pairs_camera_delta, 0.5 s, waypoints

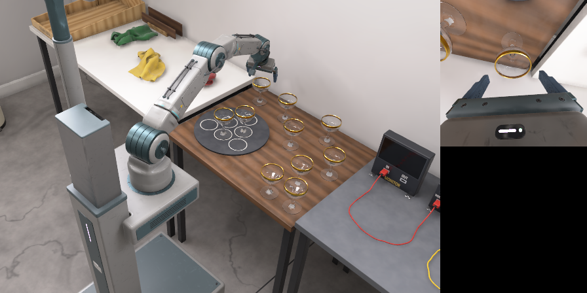R 194 -321 2044, 14 44 89, -92 -27 28, 110. Base. Camera 1220, 3 -76 -65

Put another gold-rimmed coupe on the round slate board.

position x=-2 y=+29 z=+24 rotation rx=+0.0 ry=+0.0 rz=+0.1
